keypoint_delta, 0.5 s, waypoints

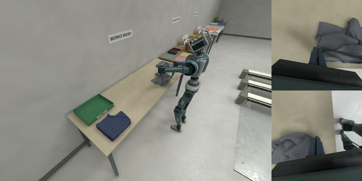R 639 1038 1735, -2 100 2, 78 3 -62, 3. L 367 916 1513, -25 93 26, 72 1 69, 4. Base. Camera 1110, -1 62 78, 100 2 0

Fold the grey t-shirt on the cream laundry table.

R480413503494499506487501511 L482453492506501500500501494 B500500500
